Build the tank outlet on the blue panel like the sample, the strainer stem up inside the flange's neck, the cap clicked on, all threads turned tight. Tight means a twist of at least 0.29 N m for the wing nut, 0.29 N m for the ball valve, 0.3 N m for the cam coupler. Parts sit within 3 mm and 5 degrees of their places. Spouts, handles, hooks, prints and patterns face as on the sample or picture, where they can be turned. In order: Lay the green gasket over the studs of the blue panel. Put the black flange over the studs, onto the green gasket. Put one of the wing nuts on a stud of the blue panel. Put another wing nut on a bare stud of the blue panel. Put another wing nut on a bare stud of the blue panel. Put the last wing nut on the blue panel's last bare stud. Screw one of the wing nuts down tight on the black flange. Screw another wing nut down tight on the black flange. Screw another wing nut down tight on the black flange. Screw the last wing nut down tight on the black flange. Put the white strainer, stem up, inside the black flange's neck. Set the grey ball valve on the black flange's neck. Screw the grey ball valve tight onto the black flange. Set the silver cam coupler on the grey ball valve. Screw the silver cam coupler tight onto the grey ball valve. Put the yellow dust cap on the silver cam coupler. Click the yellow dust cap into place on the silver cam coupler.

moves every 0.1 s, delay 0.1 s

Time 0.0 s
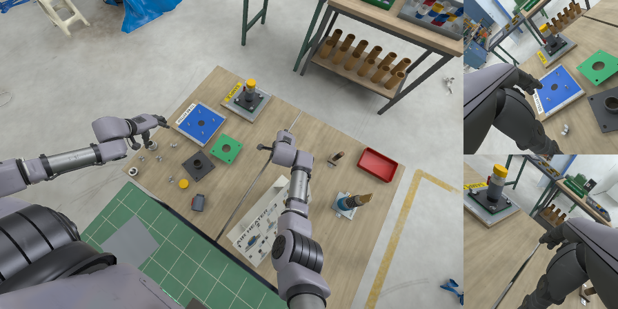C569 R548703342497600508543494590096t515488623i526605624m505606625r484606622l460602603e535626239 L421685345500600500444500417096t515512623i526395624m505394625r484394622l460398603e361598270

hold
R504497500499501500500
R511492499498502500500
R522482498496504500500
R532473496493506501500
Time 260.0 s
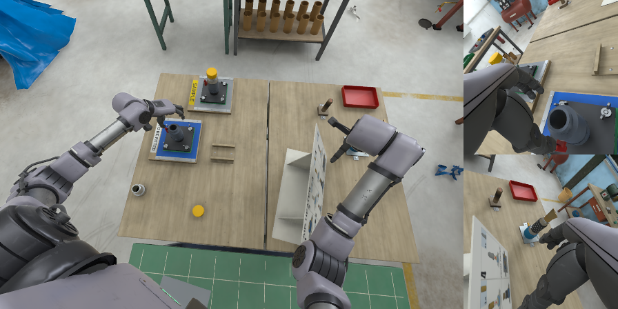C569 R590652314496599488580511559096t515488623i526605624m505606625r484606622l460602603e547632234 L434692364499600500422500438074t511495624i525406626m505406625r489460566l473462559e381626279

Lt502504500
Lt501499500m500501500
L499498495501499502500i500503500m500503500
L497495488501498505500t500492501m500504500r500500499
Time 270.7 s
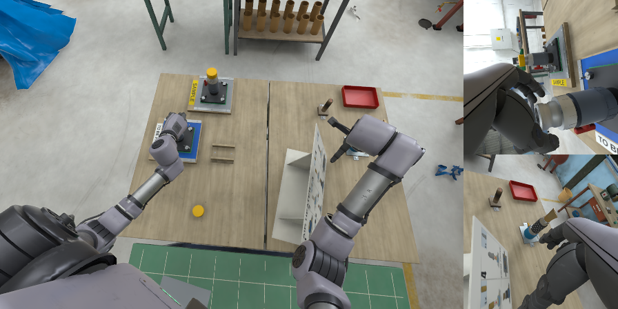C569 R590652314496599488580511559096t515488623i526605624m505606625r484606622l460602603e547632234 L436688359445562556430502429063t515492624i524413625m505414625r489460565l473462558e405648247

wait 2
L501497499
L503491497
L503485496499500498500
L501482497495500493500
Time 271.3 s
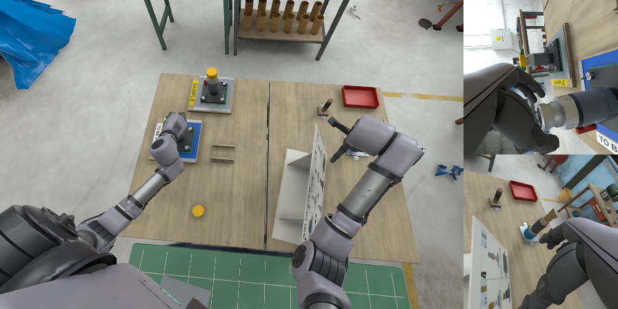C569 R590652314496599488580511559096t515488623i526605624m505606625r484606622l460602603e547632234 L436687359445562556429502429063t515492624i524415625m505414625r489460566l473462559e405648246

L499483500491500489500
L498490502488500487500
L498496502487499486500
L497499503486499485500
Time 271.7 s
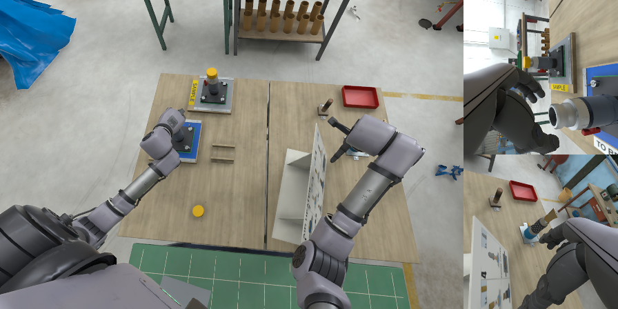C569 R590652314496599488580511559096t515488623i526605624m505606625r484606622l460602603e547632234 L436681358454574549430504429063t515492624i524415625m505414625r489460566l473462559e398645250

L497500504486499485500
L497499505486499486500
L497499504486499486500
L497499504485499486500
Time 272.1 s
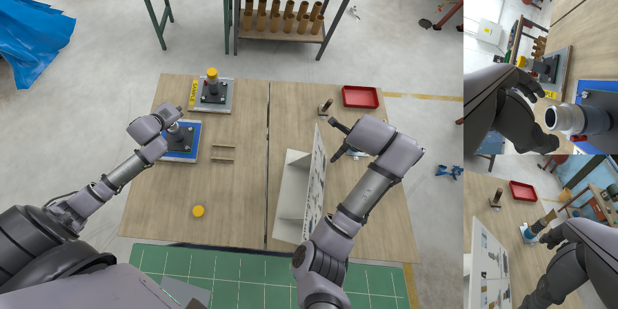C569 R590652314496599488580511559096t515488623i526605624m505606625r484606622l460602603e547632234 L436682359471590532432504427063t515492624i524415625m505414625r489460566l473462559e387637260

L496498504485499486500
L497498504485498486500
L497498502486498487500
L497498501488497489500
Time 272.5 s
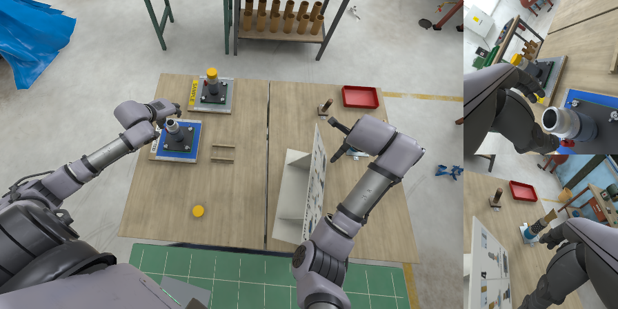C569 R590652314496599488580511559096t515488623i526605624m505606625r484606622l460602603e547632234 L435681360488599512434502425063t515492624i524415625m505414625r489460566l473462559e376625271

L498498500492498492500
hold
hold
hold
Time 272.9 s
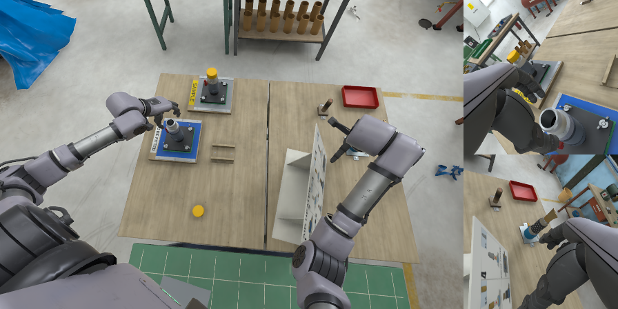C569 R590652314496599488580511559096t515488623i526605624m505606625r484606622l460602603e547632234 L435681360500600500436500423063t515492624i524415625m505414625r489460566l473462559e372617276

hold
L499507501
L498513501499499500500
L499517500
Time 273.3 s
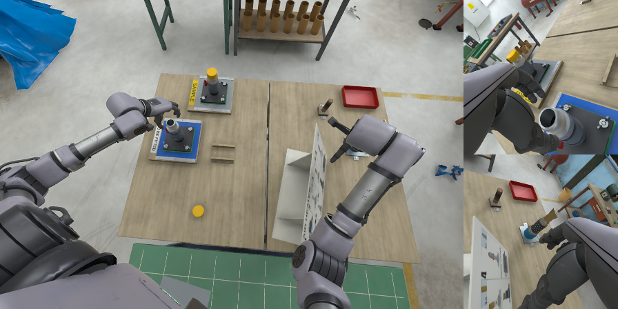C569 R590652314496599488580511559096t515488623i526605624m505606625r484606622l460602603e547632234 L434683360500600500436500423063t515492624i524415625m505414625r489460566l473462559e373618276

L501515501
L505509508
L509504514
L507500518501499500500
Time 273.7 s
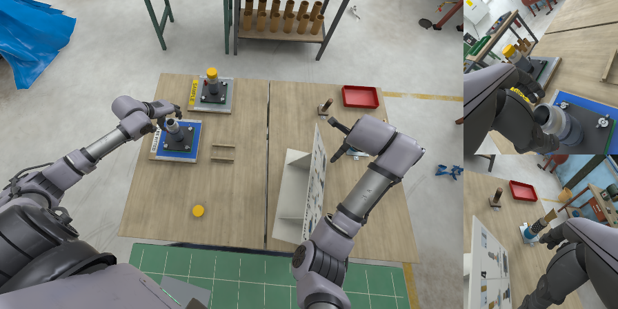C569 R590652314496599488580511559096t515488623i526605624m505606625r484606622l460602603e547632234 L435688361500600499436499423063t515492624i524415625m505414625r489460566l473462559e378625274

L501500517501497500500
L499500517501496500500
L502499517500496500500t500491501
L508499514500497500500t501489501
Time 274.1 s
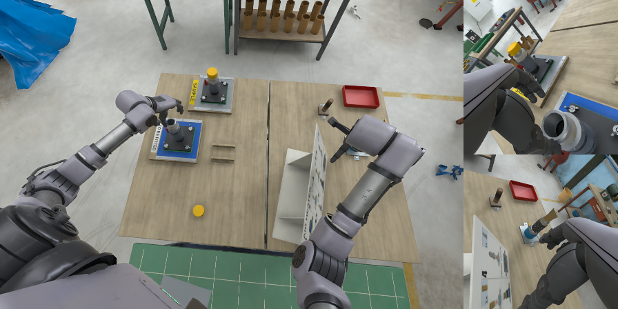C569 R590652314496599488580511559096t515488623i526605624m505606625r484606622l460602603e547632234 L436688368500600499439499420071t513500624i524415625m505414625r489460566l473462559e384629277

L512499511501497500500t503487501
L515500505501496499500t506486501
L517500499500495499500t509486501
L516501493500495499500t512490500
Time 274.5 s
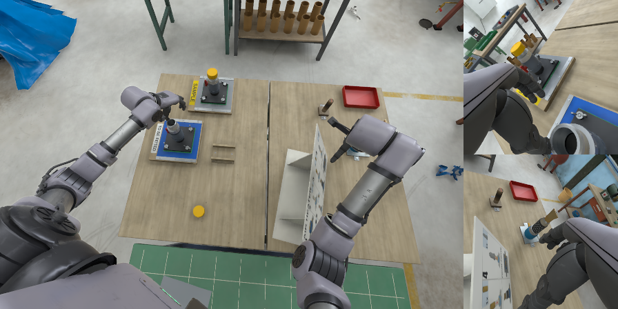C569 R590652315496599488580511559096t515488623i526605624m505606625r484606622l460602603e547632234 L439688372499600500442500418060t506490624i524415625m505414625r489460566l473462559e390632279

L512502487500495500500t513498500
L504502485500495500500t510505500
L498502485500496500500t505510501
L493503487500496500500t501513501
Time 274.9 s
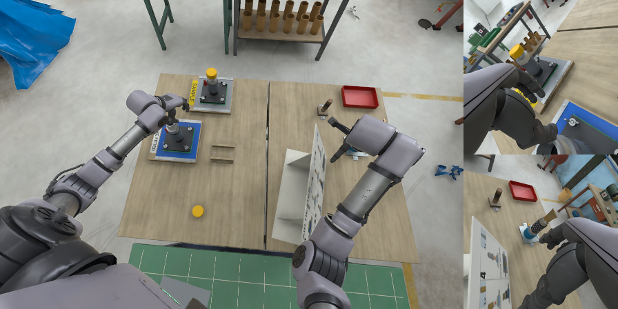C569 R590652314496599488580511559096t515488623i526605624m505606625r484606622l460602603e546632234 L443687369500600500447500415049t521479623i524415625m505414625r489460566l473462559e393635276

L488503488499496500500t498515501
L484503492499496500500t496517501
L482502498500497501500t492515500
L483501505501497501500t489510499
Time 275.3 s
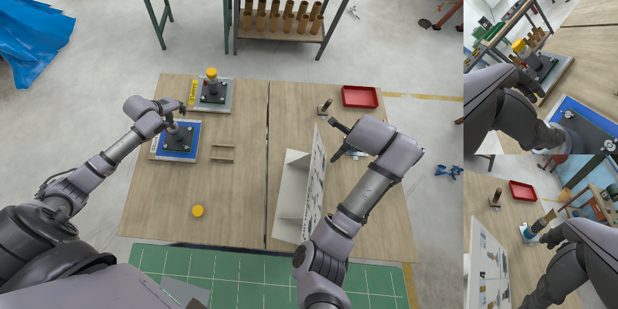C569 R590652314496599488580511559096t515488623i526605624m505606625r484606622l460602603e546632234 L440688365501600499452499412064t525493625i524415625m505414625r489460566l473462559e388634273

L486500509501497500500t489503499
L490500513500497500500t492497500
L495499515500497500500t493494500
L502499515501497500500t495492500
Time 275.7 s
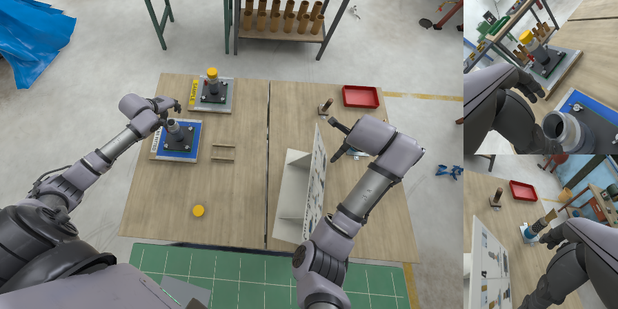C569 R590652314496599488580511559096t515488623i526605624m505606625r484606622l460602603e547632234 L435689368500600499456499410073t514502624i524415625m505414625r489460566l473462559e386632275

L508499513501497500500t499490500
L512499509500497500500t503489501
L515499505500496499500t507490501
L516500498500495499500t510490501
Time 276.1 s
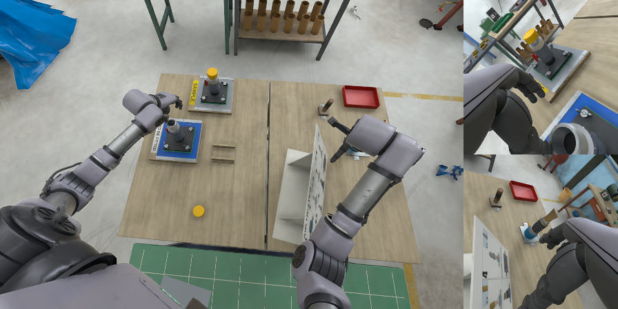C569 R590652315496599488580511559096t515488623i526605624m505606625r484606622l460602603e547632234 L437688373499600499459499409066t504495623i524415625m505414625r489460566l473462559e392634277

L515500492500495499500
L511502487500495500500t511503501
L503503484500495500500t510509501
L497504483500496500500t508514501
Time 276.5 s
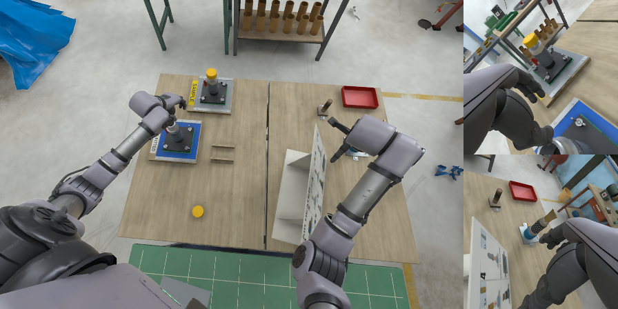C569 R590652315496599488580511559096t515488623i526605624m505606625r484606622l460602603e546632234 L442688371500600500464500407049t515478623i524415625m505414625r489460566l473462559e396638275

L491504484499496500500t504517501
L487504488499496501500t499518501
L483503493500497501500t497517500
L482502500500497501500t491512500
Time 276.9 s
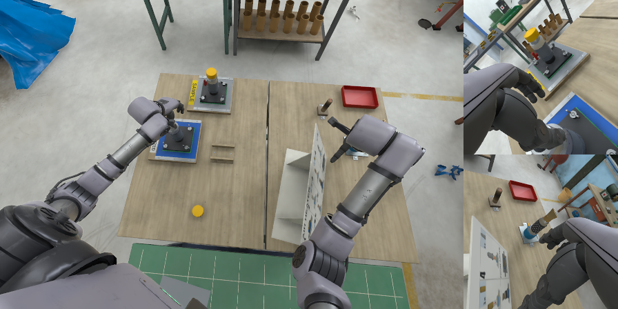C569 R590652314496599488580511559096t515488623i526605624m505606625r484606622l460602603e546632234 L439688366500600499470499405063t526492624i524415625m505414625r489460566l473462559e392637272

L483501505500497500500t490505500
L488500510501497500500t490499500
L491500512501497500500t492495500
L497500514501497500500t495491500
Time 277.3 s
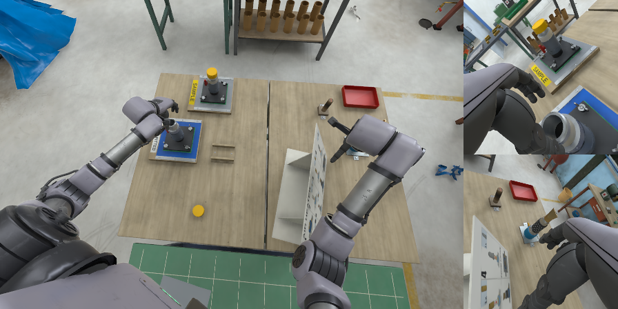C569 R590652314496599488580511559096t515488623i526605624m505606625r484606622l460602603e547632234 L433689368500600499474499403074t516504624i524415625m505414625r489460566l473462559e389635272

L503499515500497500500t498490500
L508499512500496500500t501488501
L513499508501496499500t505489501
L515499503501496499500t509490501
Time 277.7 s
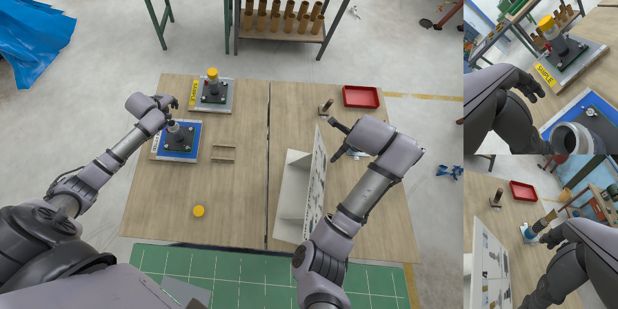C569 R590652314496599488580511559096t515488623i526605624m505606625r484606622l460602603e547632234 L434689373499600499478499402067t505497623i524415625m505414625r489460566l473462559e393636275

L517500498500495499500t511492501
L516500493500495499500t513493501
L516500488500495498500t517495502
L512501485500494498500t521498502
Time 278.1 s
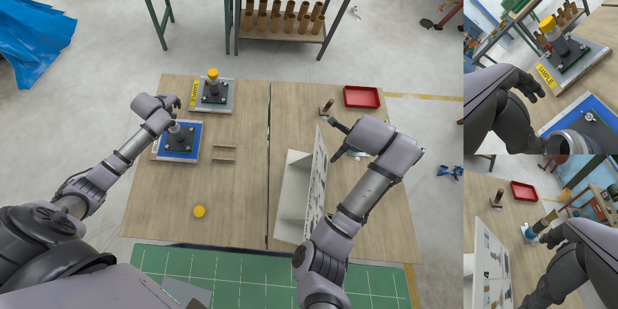C569 R589652315495599488580511559096t515488623i526605624m505606625r484606622l460602603e547632234 L436689372498600499481499402057t498486622i524415625m505414625r489460566l473462559e398639275

L509501483500494498500t525503503
L506502483500494498500t527509503
L503503484500493498500t526515503
L499504487499493498500t524521503
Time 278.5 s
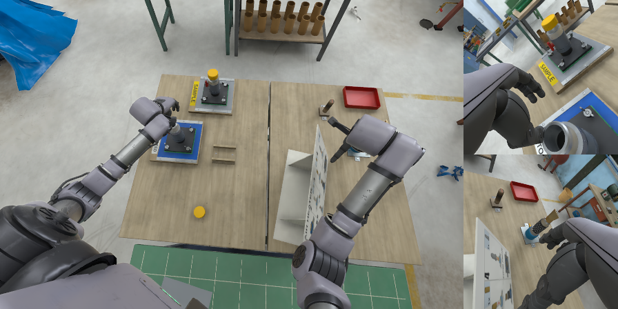C569 R589652315495599488580511559096t515488623i526605624m505606625r484606622l460602603e547632234 L435688369498600501485500401042t502472621i524415625m505414625r489460566l473462559e395639271

L498504487499493498500t521526503
L503506478t518532502
L509508468t516537501
L512509469t514545501
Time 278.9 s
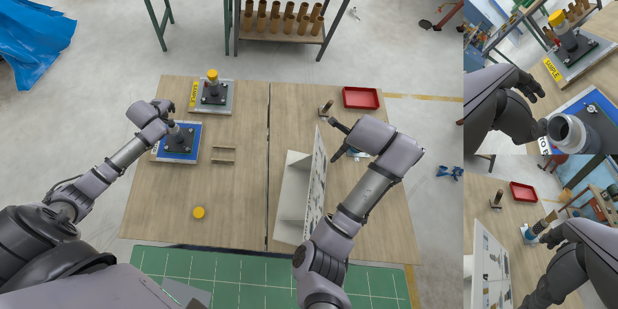C569 R589652315495599488580511559096t515488623i526605624m505606625r484606622l460602603e547633233 L431688367498600502490501400036t510465621i524415625m505414625r489460566l473462559e391637269

Lt516542498
Lt500504499
Lt493487502
Lt493482502
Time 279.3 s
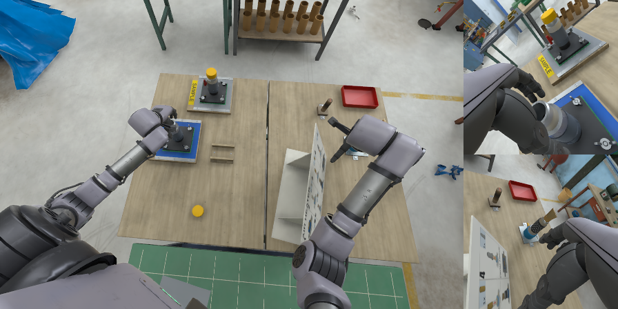C569 R590652315496599488580511559096t515488623i526605624m505606625r484606622l460602603e547632234 L434690360500600500492500400078t521508623i524415625m505414625r489460566l473462559e391639265

hold
L500500500
Lt499498500
hold
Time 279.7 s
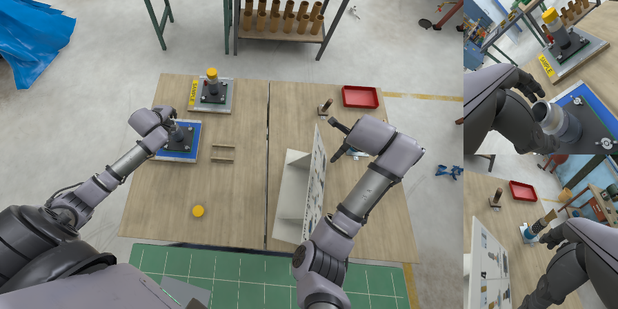C569 R590652314496599488580511559096t515488623i526605624m505606625r484606622l460602603e547632234 L434690360500600500492500400063t516492624i524415625m505414625r489460566l473462559e391638265

hold
L500507500t500497500i500502500m500502500
L500513500t500494500i500505500m500505500
L501515499m500505500
L501511500t500495500i500505500m500505500
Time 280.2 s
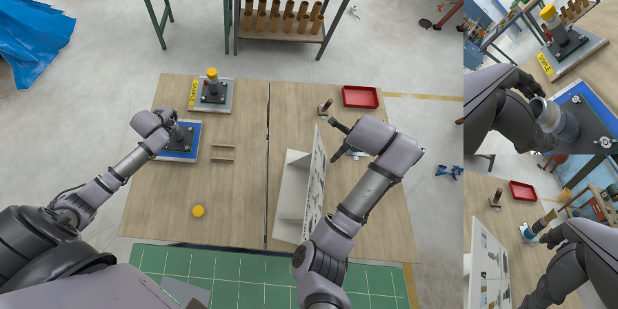C569 R590652314496599488580511559096t515488623i526605624m505606625r484606622l460602603e547632234 L435694360500600500492500400056t515489624i524418625m505417625r489460566l473462559e392640264

L500507500t500496500i500505500m500505500
Lt500496500i500505500m500505500
L499501500t500496500i500505500m500505500
L499502499500503500500t500492500m500504499
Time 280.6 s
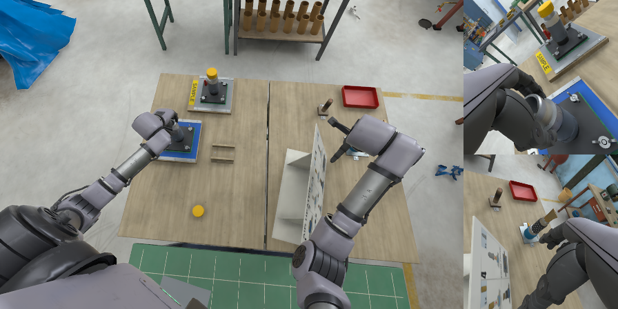C569 R590652314496599488580511559096t515488623i526605624m505606625r484606622l460602603e547632234 L435696360500600500492500400048t515485624i523422625m505422626r489460566l473462559e394641263

L500502499499521500500t502475495i499512498m500512497r500500497l500500498
L500502498499541500500t503459486i498520495m500519493
L499501499500550500500t504456483i498523494m500522492r500500497l500500497
L499501499500551500500t504455483i498525494m500524492r500500497
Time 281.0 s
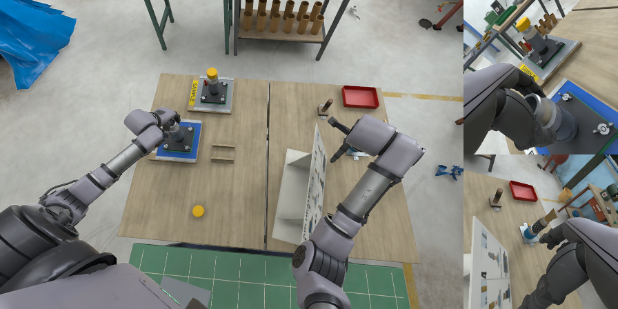C569 R590652314496599488580511559096t515488623i526605624m505606625r484606622l460602603e547632234 L435696360500600499457499410044t515482624i523423625m505423625r489460563l473462557e388636266

L499501499499550500500t505456483r500500497l500500498
L499501500499549500500r500500497l500500498
L499501500500537499500r500499497l500500498
L500500500500519499500
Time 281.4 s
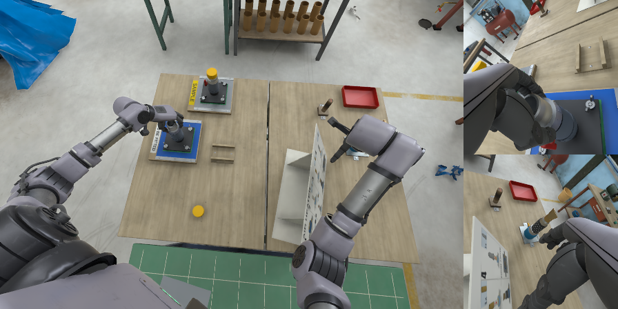C569 R590652314496599488580511559096t515488623i526605624m505606625r484606622l460602603e547632234 L434696360499600500409499458043t515482624i523424625m505424625r489460560l473462555e382626278

Lt505455482r500499497l500499498
hold
L500501500500501500500t504462487i498521495m500520493r500499498l500499498
L499501500500514500500t503467490i499518496m500517495l500499498
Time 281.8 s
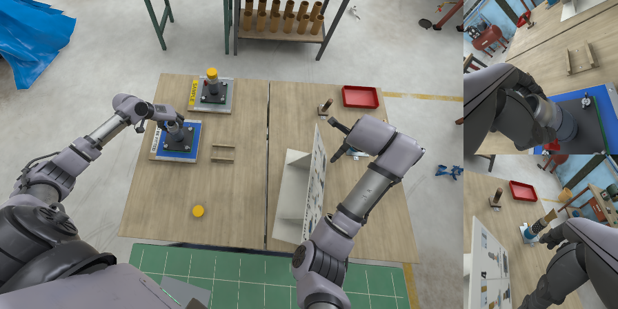C569 R590652314496599488580511559096t515488623i526605624m505606625r484606622l460602603e547632234 L434696360500600500406500466043t515482624i523424625m505424625r488458557l473461553e383625281

L499501500500535501500t503465489i498519496m500518494r500499499
L500501500500538500500t504461486i498522494m500521493l500499499
L500500499499522499500t504457484i498524494m500523492
Lt504455482i498525493m500523492l500499500
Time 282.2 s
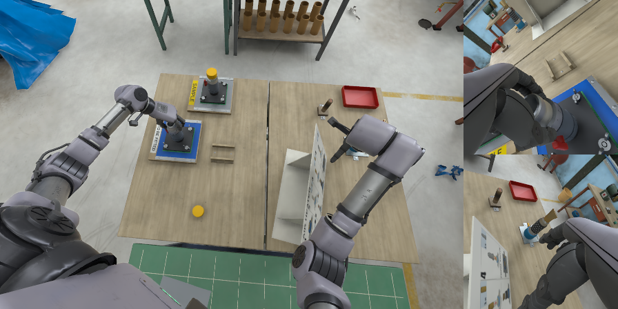C569 R590652314496599488580511559096t515488623i526605624m505606625r484606622l460602603e546632234 L434696360500600500400500504043t515482624i523424625m505424625r488457555l472460551e389626288

Lt504459485i498523495m500522493
Lt505456483i498524494m500523492
L500501500500514501500t505455482i498525493m500524491
L499501500500535501500
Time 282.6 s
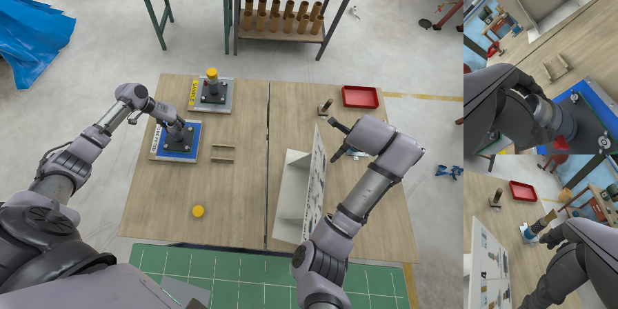C569 R590652314496599488580511559096t515488623i526605624m505606625r484606622l460602603e547632234 L434696360500600500400500507043t515482624i523424625m505423625r488457555l472460551e391627289

L499501500500537500500
L500500499500521500500
hold
L499501499
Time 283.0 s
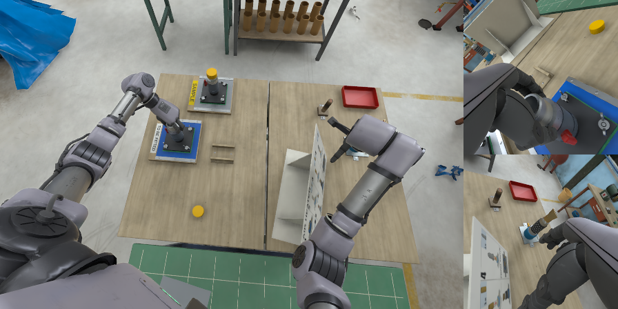C569 R590652314496599488580511559096t515488623i526605624m505606625r484606622l460602603e546632234 L434696360500600500410499544043t517482624i523424625m505424625r488457555l472460551e403628297

hold
hold
L499500499500509500500
L499501499500521500500
L499500499499522500500
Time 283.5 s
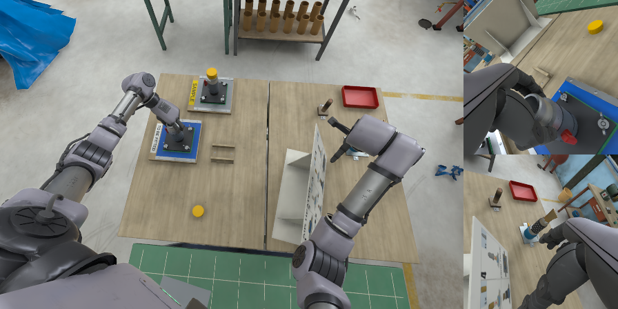C569 R590652314496599488580511559096t515488623i526605624m505606625r484606622l460602603e547632234 L434696360500600500412499547043t517482624i523424625m505424625r488457555l472460551e404628297

L499500499499513500500
Lt498455482m500522492
hold
Lt496456482
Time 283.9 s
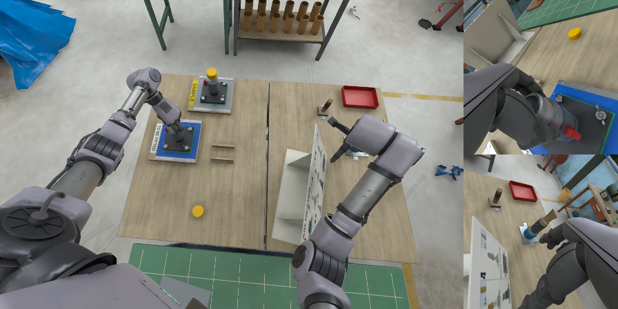C569 R590652314496599488580511559096t515488623i526605624m505606625r484606622l460602603e546632234 L435696360500600500422500563042t521482624i523424625m505425625r488457555l472460551e411628301

L498501498500509501500
L498501498500522501500
L499500498500523500500t495456482
L499500499499514500500
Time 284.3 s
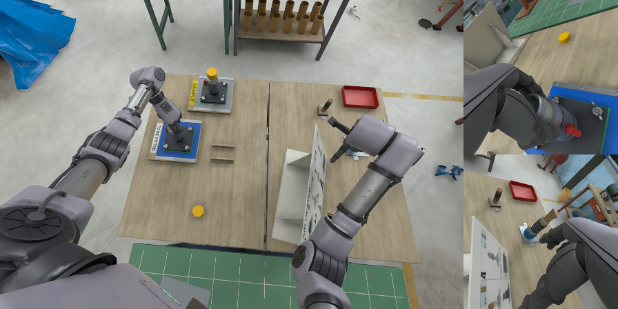C569 R590652314496599488580511559096t515488623i526605624m505606625r484606622l460602603e547632234 L434696360500600500433499574041t523481624i523424625m505425625r488457555l472460551e415627303

Lt490457482
hold
Lt490458483i499523494m500521493
Lt495479495i500511498m500510497
Lt501500500i500500501m500501500
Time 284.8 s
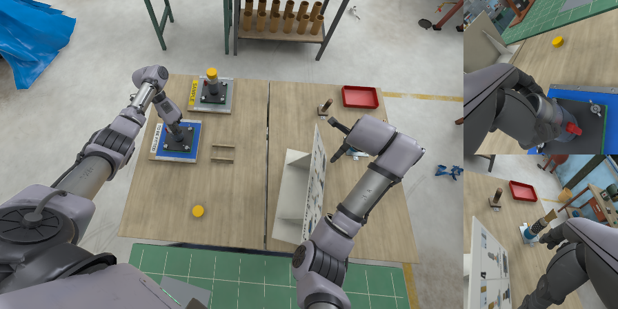C569 R590652314496599488580511559096t515488623i526605624m505606625r484606622l460602603e546632234 L434696360500600500437500577041t524480624i523424625m505425625r488457555l472460551e418627305

Lt500501500i500499500m500499500
hold
Lt498500500i500500499m500499500
Lt499501500i500499500
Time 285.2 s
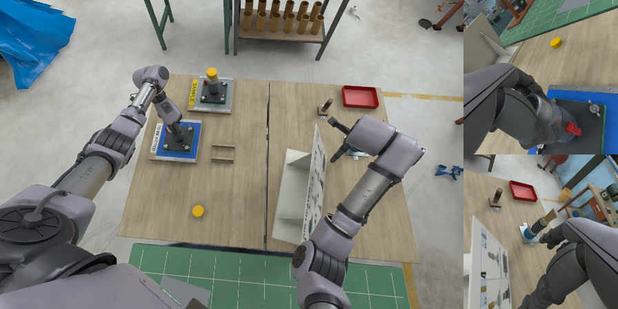C569 R590652314496599488580511559096t515488623i526605624m505606625r484606622l460602603e547632234 L434696360500600500439500579045t525482624i523422625m505423625r488457555l472460551e419627305

Lt498505500i500495500m500496500r500500501l500500501
Lt494510500i501491500m500491500r500501505l500501504
Lt492511500i501490500m500487499r500501506l500501504
L500500500501500500500t493510500i501489500m500489500r500501505l500501504
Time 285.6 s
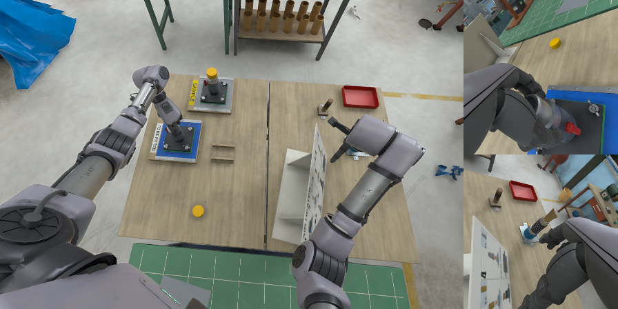C569 R590652314496599488580511559096t515488623i526605624m505606625r484606622l460602603e547632234 L434696360500600500439500579058t521489624i524416625m505416625r488458558l472460553e419626305

Li501493500m500494500r500501505l500501504
Li500497500m500499500r500501504l500501504
Lt499501500i500501500m500501500r500501504l500501503
Li500502500l500501502
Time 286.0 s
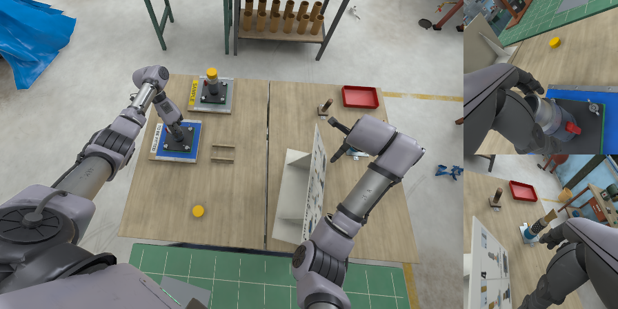C569 R590652314496599488580511559096t515488623i526605624m505606625r484606622l460602603e547632234 L434696360500600501439499579074t516497624i525407625m505408625r489459563l473461558e418627305

Lr500500503
L500500499
L500497499r500500502
L500492499
L500482500
L500471501r500500499
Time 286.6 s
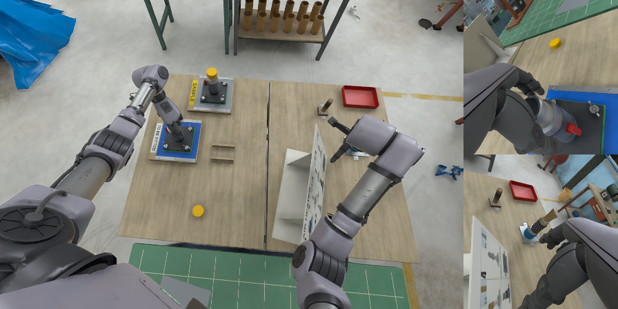C569 R590652314496599488580511559096t515488623i526605624m505606625r484606622l460602603e547632234 L434695360500600500439499579073t515497624i525409625m505409625r489460567l473462560e417627304

L500470500
L500477500
L500488499
hold
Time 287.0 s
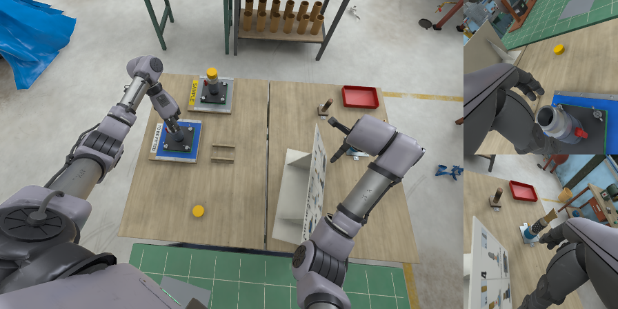C569 R590652314496599488580511559096t515488623i526605624m505606625r484606622l460602603e547632234 L434684360499600501439499579073t515497624i525409625m505409625r489460566l473462560e411626303

L500499500
hold
hold
hold
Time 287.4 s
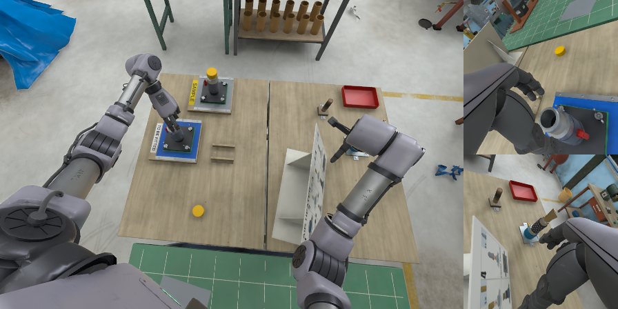C569 R590652314496599488580511559096t515488623i526605624m505606625r484606622l460602603e547632234 L434683360500600501439499579073t515497624i525409625m505409625r489460566l473462560e410626303

hold
L500500501
hold
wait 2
L500497496499496501500t500502500i500499500m500499500
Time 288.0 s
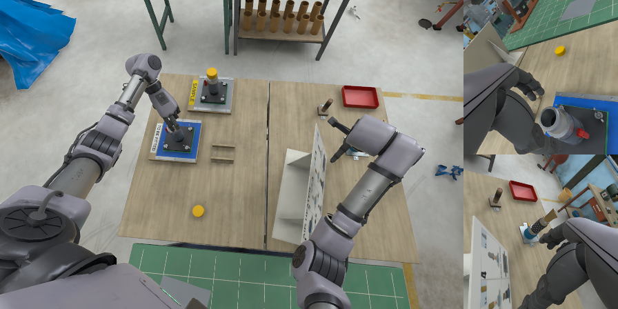C569 R590652314496599488580511559096t515488623i526605624m505606625r484606622l460602603e547632234 L434683360500600501439499579073t515497624i525409625m505409625r489460566l473462560e410625303

L500495492498492502500t500505500i500496500m500496500
L501494486497487503500
L503495481495484503500m500497500
L505497478495482503500i500499500
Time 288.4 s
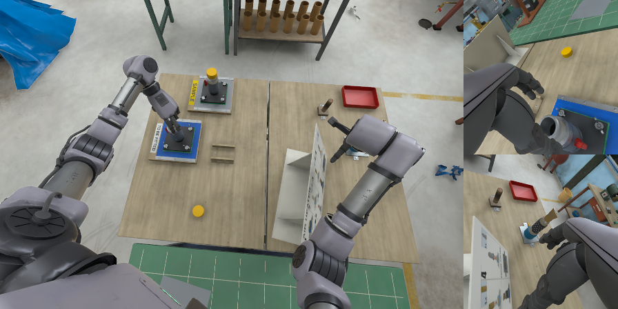C569 R590652314496599488580511559096t515488623i526605624m505606625r484606622l460602603e547632234 L434681356496600497429499570081t515501624i525406625m505406625r489460566l473462560e405626300

L507501477495482503500
L509505476494481502500
L509508476494482501500
L510511476494482500500
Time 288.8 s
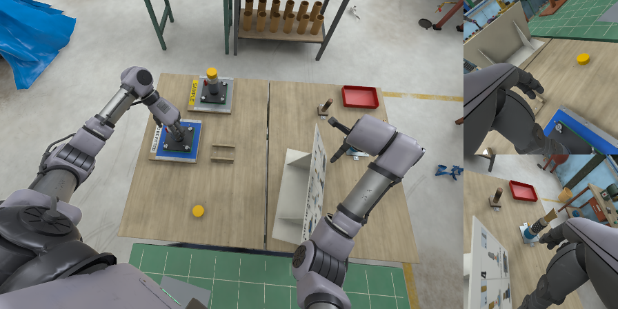C569 R590652314496599488580511559096t515488623i526605624m505606625r484606622l460602603e547632234 L437681346494599488413501549082t515502624i525405625m505405625r489460566l473462560e393625293

L510513476495482500500
L511514475495481500500
L510515475495481500500
L510516475495481500500
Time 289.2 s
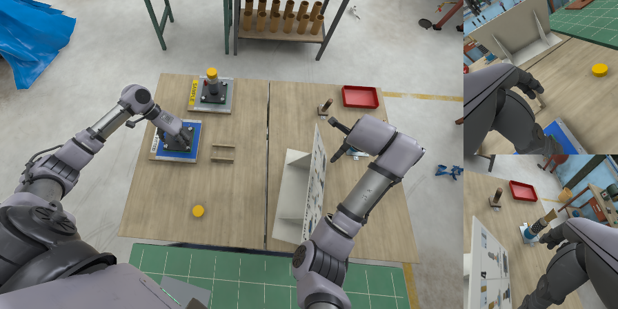C569 R590652314496599488580511559096t515488623i526605624m505606625r484606622l460602603e547632234 L442686335497598479403503525082t515502624i525405625m505405625r489460566l473462560e385625285

L511516474495482499500
L511516474495482499500
L510517474494481499500
L509516474494482498500
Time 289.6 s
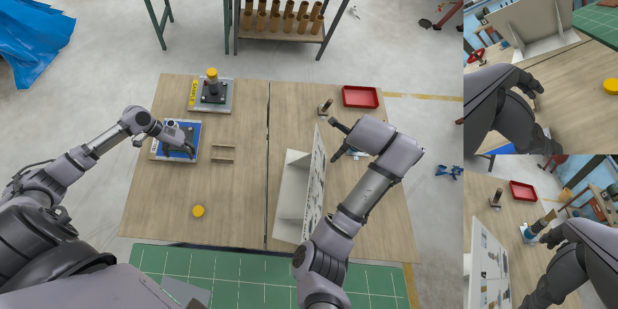C569 R590652314496599488580511559096t515488623i526605624m505606625r484606622l460602603e547632234 L446693325504596472400504499082t515502624i525405625m505405625r489460566l473462560e379625276

L508516474495482498500
L508516474496482498500
L508516474496482498500
L508515474495481498500
